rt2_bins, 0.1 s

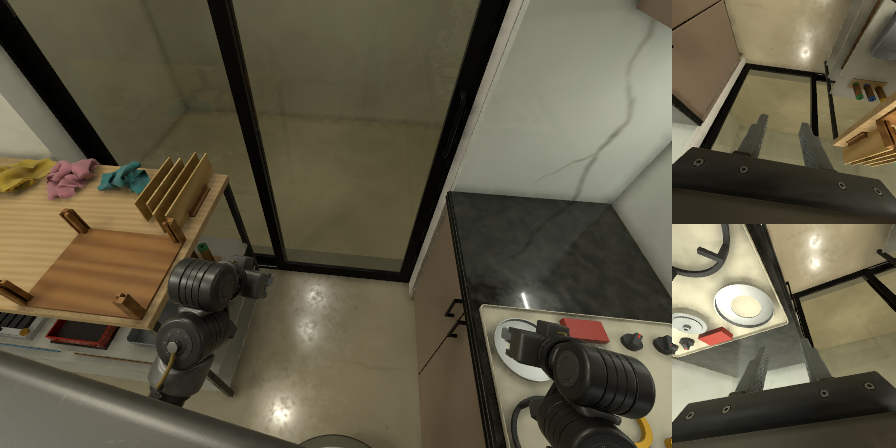R 422 -270 188, 56 0 -83, -1 100 -1, 44. L 421 270 187, 56 0 -83, 0 100 0, 44. Base. Camera 128 19 770, 63 16 -76, 25 -97 0

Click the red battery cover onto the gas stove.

0 128 128 128 128 128 128 153 128 128 128 128 128 128 153 131 128 128
